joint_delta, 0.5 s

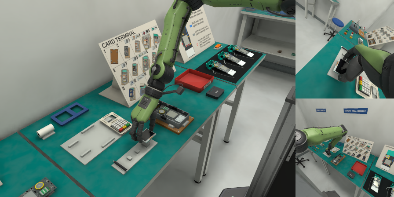R joints -52 83 100 -10 84, 342 -470 871, 2 0 -100, 100 0 2, 52, tips 15 14 125, 24 80 125, 6 80 125, -10 43 56. Torso joints 791. Base. Camera 804 -78 1443, -63 -52 -57, -64 77 0

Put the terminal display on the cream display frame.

R500527324675527485t501512499i499494500m500494499r500500500 B500500500
